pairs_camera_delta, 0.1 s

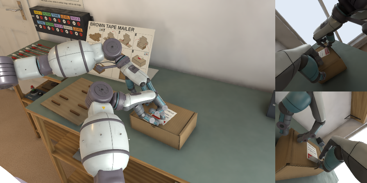R 82 103 880, 58 74 35, 77 -63 5, 1, tips 21 42 153, 24 71 155, 9 54 93. L 23 37 994, 25 84 48, -76 -13 63, 30, tips 21 -32 153, 30 -83 154, 6 -84 155. Base. Camera 710, -6 -80 -59

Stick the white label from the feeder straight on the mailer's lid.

R: position x=-2 y=+2 z=+1 rotation rx=+0.0 ry=+0.1 rz=-0.1 grip=-1 thumb thumb_x=+0 thumb_y=-1 thumb_z=+0 index index_x=+0 index_y=-4 index_z=+0 middle middle_x=+0 middle_y=+0 middle_z=+0 | L: position x=-1 y=+4 z=+3 rotation rx=-0.1 ry=-0.4 rz=+0.6 grip=+1 thumb thumb_x=+0 thumb_y=+0 thumb_z=+0 middle middle_x=+0 middle_y=+1 middle_z=+1 | base forward=+0 left=+0 turn_left=+0.0
